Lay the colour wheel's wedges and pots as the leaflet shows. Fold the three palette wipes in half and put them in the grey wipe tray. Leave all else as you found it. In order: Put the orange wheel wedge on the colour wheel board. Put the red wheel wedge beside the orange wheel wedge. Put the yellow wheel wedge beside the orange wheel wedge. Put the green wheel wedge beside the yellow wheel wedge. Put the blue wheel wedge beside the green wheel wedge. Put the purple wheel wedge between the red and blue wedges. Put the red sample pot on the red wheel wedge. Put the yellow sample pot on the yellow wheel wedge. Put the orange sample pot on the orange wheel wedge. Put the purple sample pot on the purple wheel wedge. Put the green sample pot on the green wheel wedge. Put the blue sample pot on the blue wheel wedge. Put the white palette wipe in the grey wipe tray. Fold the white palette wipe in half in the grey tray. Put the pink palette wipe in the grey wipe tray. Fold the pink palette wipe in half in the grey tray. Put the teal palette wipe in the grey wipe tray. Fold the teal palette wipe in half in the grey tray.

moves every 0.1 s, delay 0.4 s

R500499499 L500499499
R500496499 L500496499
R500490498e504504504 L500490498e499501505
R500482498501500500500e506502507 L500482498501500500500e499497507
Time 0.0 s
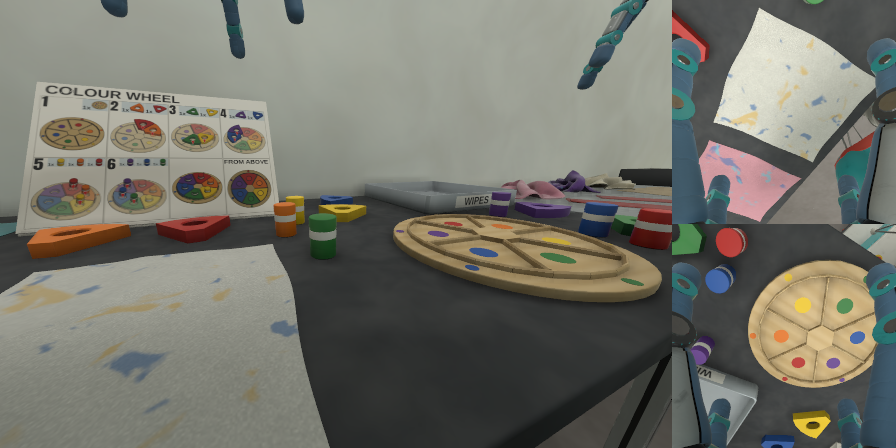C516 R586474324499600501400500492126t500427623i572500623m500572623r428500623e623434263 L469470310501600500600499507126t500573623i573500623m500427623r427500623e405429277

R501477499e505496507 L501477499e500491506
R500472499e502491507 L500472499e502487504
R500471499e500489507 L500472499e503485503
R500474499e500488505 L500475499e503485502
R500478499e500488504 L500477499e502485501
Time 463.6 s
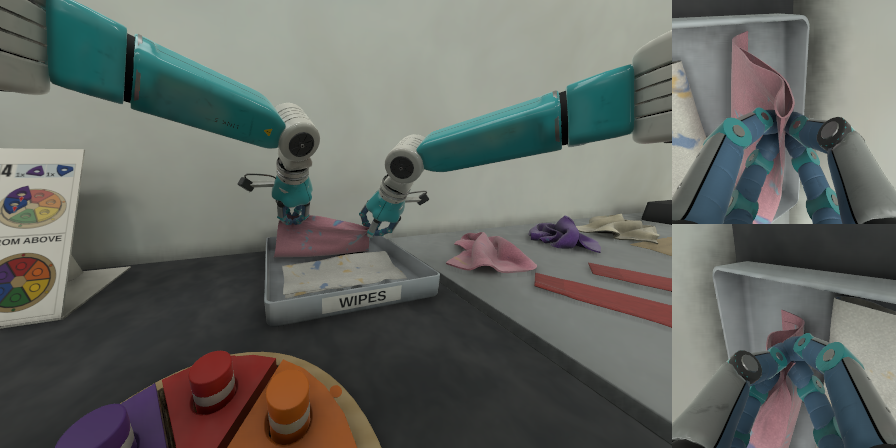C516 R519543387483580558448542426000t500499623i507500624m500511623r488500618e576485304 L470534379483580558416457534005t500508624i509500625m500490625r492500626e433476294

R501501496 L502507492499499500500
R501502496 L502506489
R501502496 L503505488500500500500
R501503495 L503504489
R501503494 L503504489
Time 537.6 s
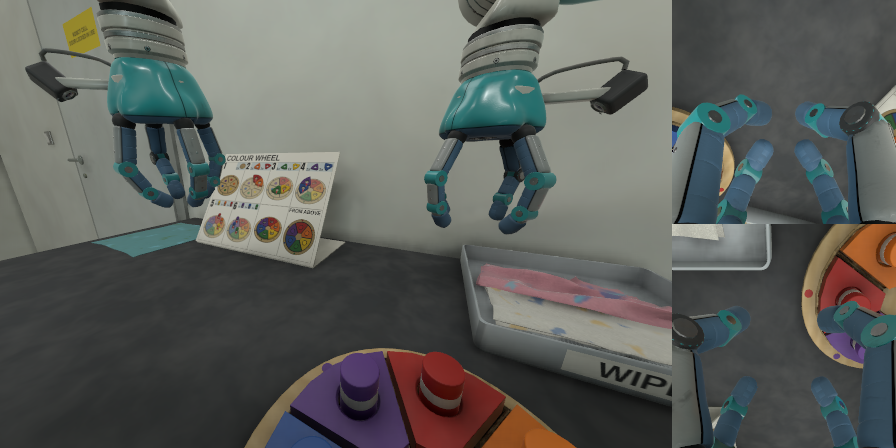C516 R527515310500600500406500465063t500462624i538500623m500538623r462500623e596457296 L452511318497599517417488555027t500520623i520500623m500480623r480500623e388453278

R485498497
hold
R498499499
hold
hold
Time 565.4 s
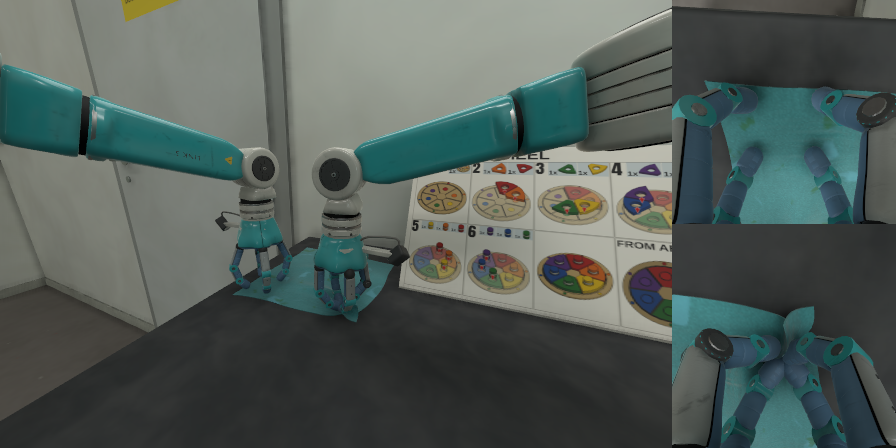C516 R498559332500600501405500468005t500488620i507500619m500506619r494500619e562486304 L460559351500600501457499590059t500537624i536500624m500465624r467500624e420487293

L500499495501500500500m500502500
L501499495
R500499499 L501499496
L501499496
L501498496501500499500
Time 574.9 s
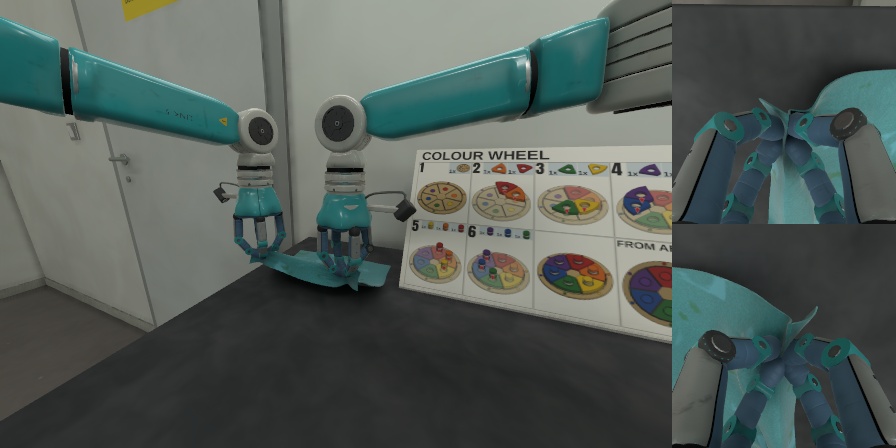C516 R499543334500600500407500464004t500488620i506500620m500506620r494500620e565478304 L460544351500600500461500592006t500510620i508500619m500491620r491500620e417479293

hold
hold
R500496498 L499496499
R499493498 L499493498
R498489498 L500488497
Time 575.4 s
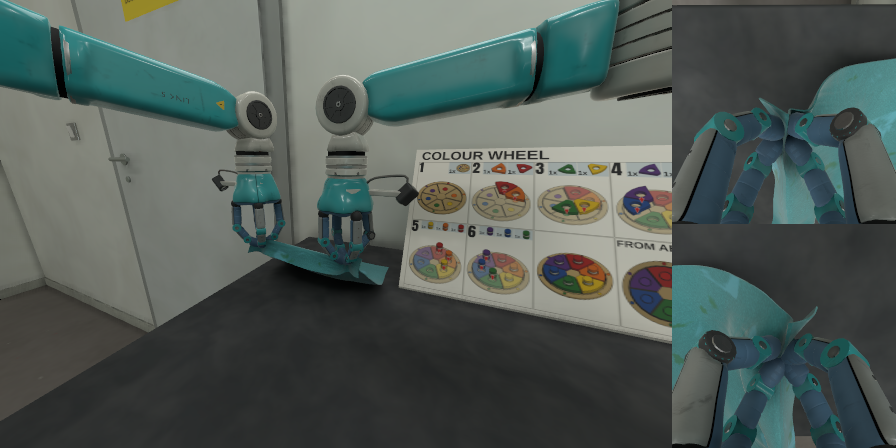C516 R499538334499600500407500462004t500488621i506500620m500506620r494500620e565476305 L460539351500600500462500592006t500510620i508500619m500491620r491500620e417476293

R498486497501500499500 L500485495
R498481496e496486500 L499481494
R497477496501499499500 L499477493
R497476495 L499475493501500500500
R498475495501499499500 L500475493
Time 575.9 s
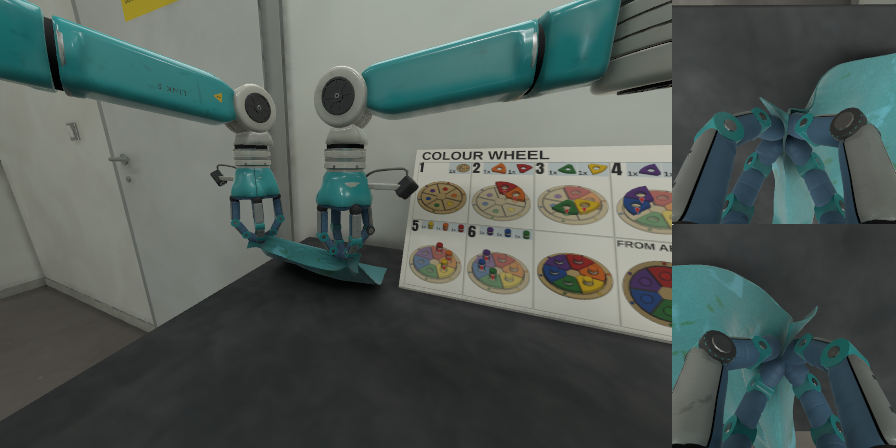C516 R499535334500600500407500462004t500488621i506500620m500506620r494500620e565475304 L460536350500600501462500592006t500510620i508500619m500491620r491500620e416475293

R499474495502499499500 L499475493501499500500
R499474495 L499474492502499499500
R500475495502498500500 L499475492502498499500
R500475495 L499475493502498499500
R499474495502498499500 L499475493
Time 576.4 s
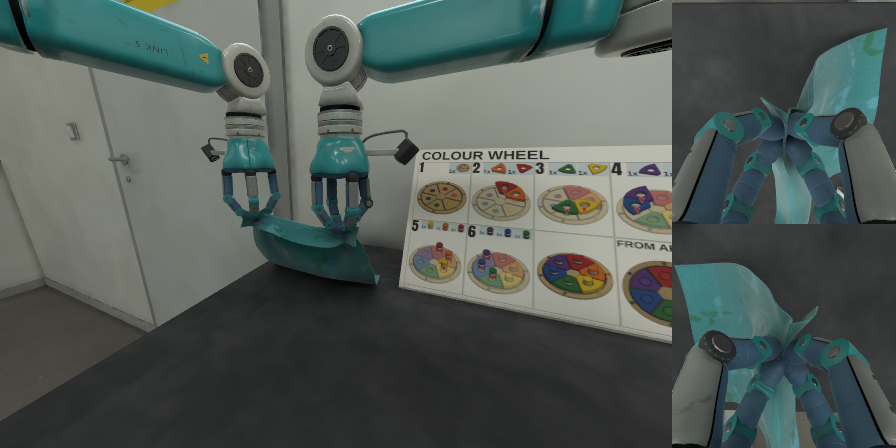C516 R497524332502600502408503461004t500488621i506500620m500506620r494500620e564467304 L460524347500600502462499592006t500510620i508500619m500491620r491500620e412468292

R499475495 L498475492501499500500
R500474495502499499500e500484496 L498474492502498499500
R501475495502499499500e499484496 L500474492502498499500
R501475494502498499500e500486496 L501475492502499499500
R502475493502498500500e502486496 L502476491502499500500
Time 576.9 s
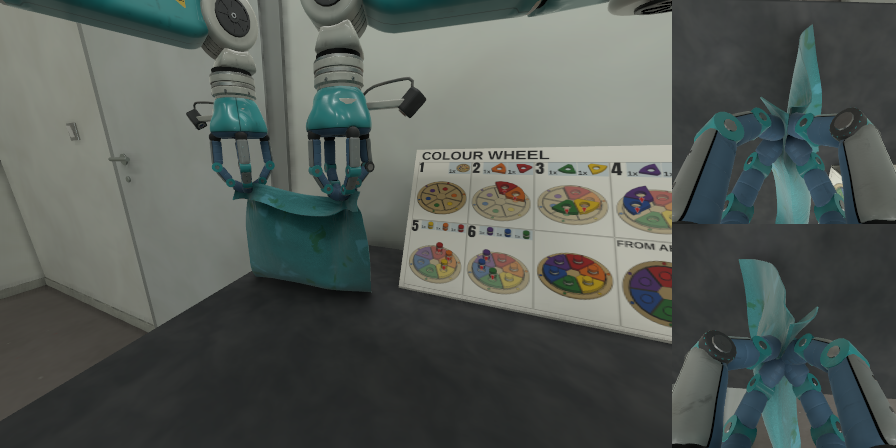C516 R497509329503600506409505458004t500488621i506500620m500506620r494500620e564459302 L459510344502600505459496591006t500510620i508500619m500491620r491500620e408460289

R504476495502497500500 L503476491502496500500
R507476497502495499500 L505476489502494499500
R509477499502492499500 L506477488502493499500
R510478501502491499500 L507478488502491500500
R513479501502490500500 L510479488502490500500
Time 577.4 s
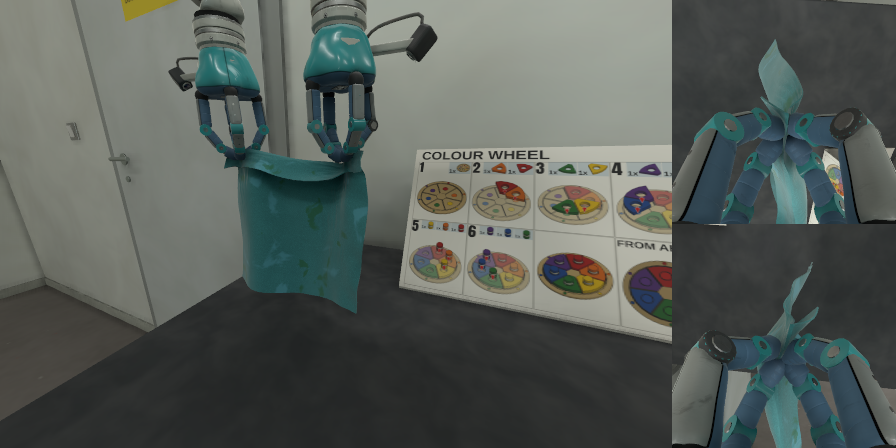C516 R498498327503599510411507456004t500488621i506500620m500506620r494500620e565452300 L459498340502600509456493590006t500510620i508500619m500491620r491500620e405454287

R514480500503490500500 L512481486502490500500
R517482499503490499500 L514483485503490500500
R518485499502490499500 L515484485503490499500
R518487500502490500500 L516487486502490499500
R518489501502489500500 L518489486502490500500
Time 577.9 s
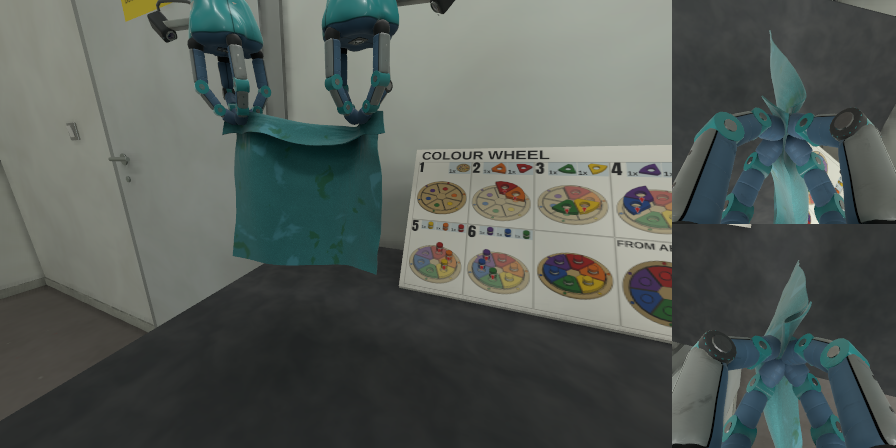C516 R503487327502599514419510443004t500488621i506500620m500506620r494500620e569447298 L464487335502599513442490581006t500511620i507500619m500491620r491500620e406447284

R518491501501489500500 L519491486501489501500
R518493501501489500500 L519492486501489500500
R518494501501489500500e519499495 L520494486501489500500
R518495501501490500500 L520496486501490500500
R516496500501491500500 L518496487501491500500
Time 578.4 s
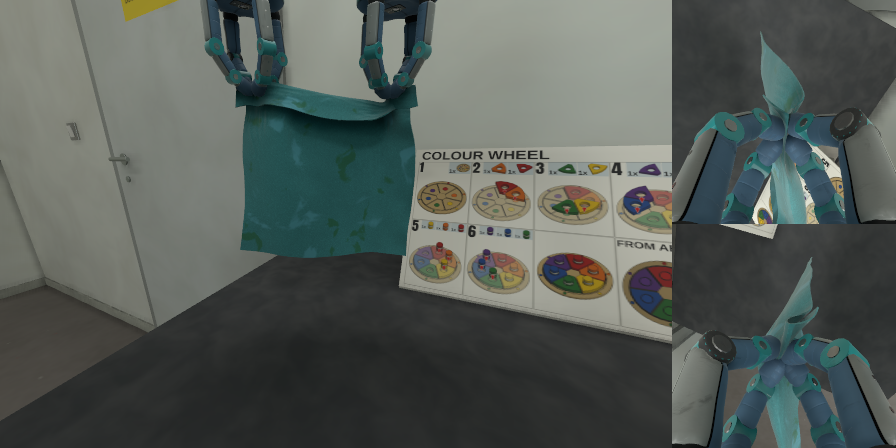C516 R513480328500598518431513429004t500488621i506500620m500506620r494500620e579445297 L472480327499598518428487568006t500511620i507500619m500491620r491500620e410441283

R514497500501493500500 L515497490501492500500
R512497500501494500500 L512497492501494500500
R510497500501495500500 L510497493501495500500
R507497499500496500500 L507498494500496500500
R504498499 L505498496500497500500
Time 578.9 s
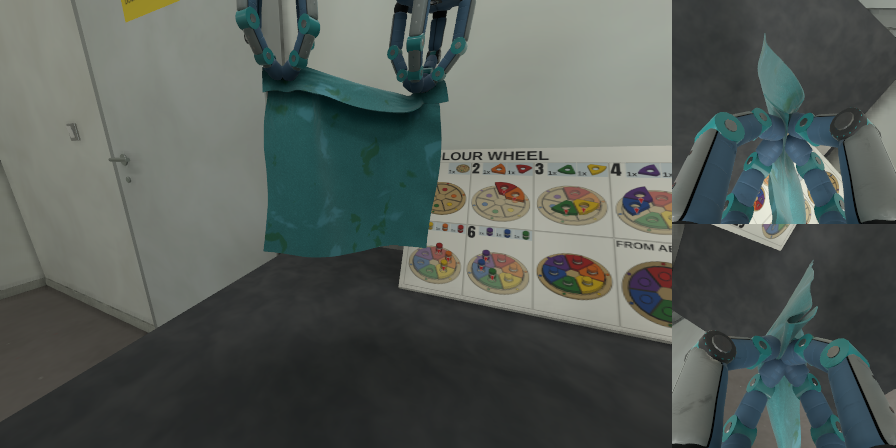C516 R522478329496598520446514417004t500488621i506500620m500506620r494500620e589445294 L483479321496598519417486553006t500511621i507500619m500491620r491500620e418437282

R502499499500499500500
hold
R500498499
hold
hold
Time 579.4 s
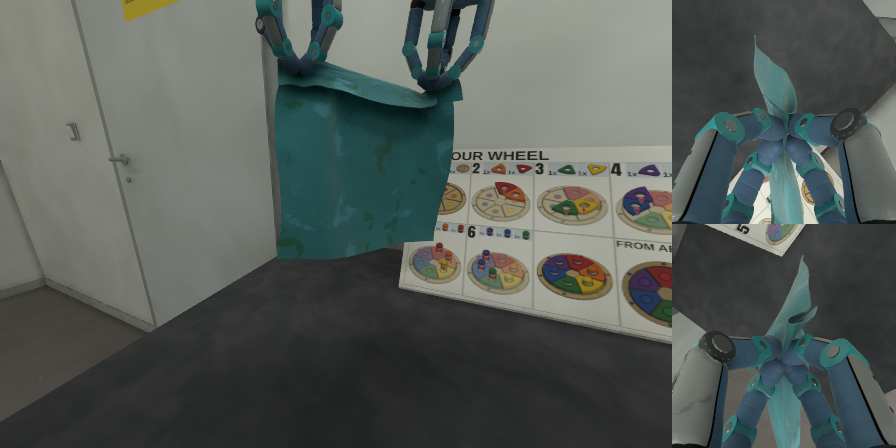C516 R526478330494598520452515414004t500488621i506500620m500506620r494500620e593446293 L487478318494598519413486547006t500511621i507500619m500491620r491500620e423435282

hold
hold
hold
hold
hold
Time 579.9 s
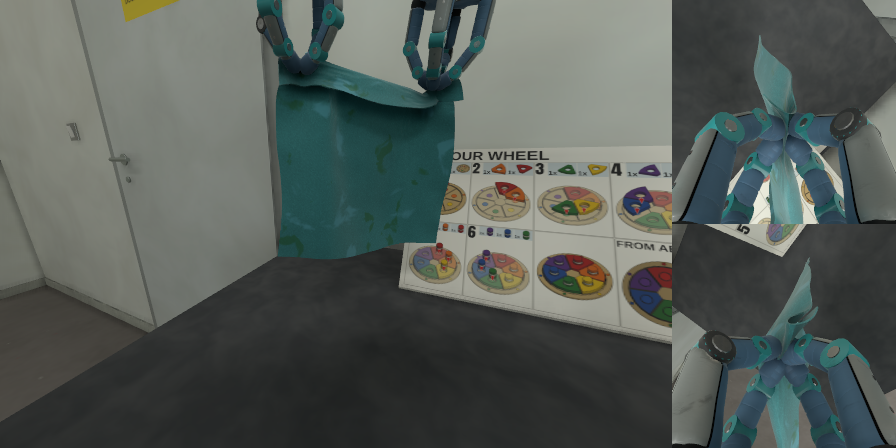C516 R526478330494598520452515414004t500488621i506500620m500506620r494500620e594446293 L487478319494598519413486547006t500511621i507500619m500491620r491500620e423435282

hold
hold
hold
B498500504
B495500512
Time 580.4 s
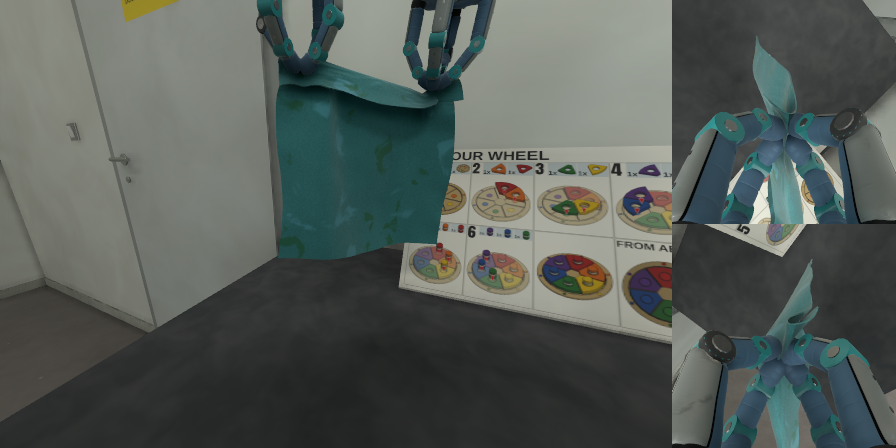C516 R526478330494598520452515414004t500488621i506500620m500506620r494500620e593446293 L487478319494598519413486547006t500511621i507500619m500491620r491500620e423435282

L500498497 B491500522
B487501531
R499498498 L499498498 B484501539
B481502548
L499499500 B477503558
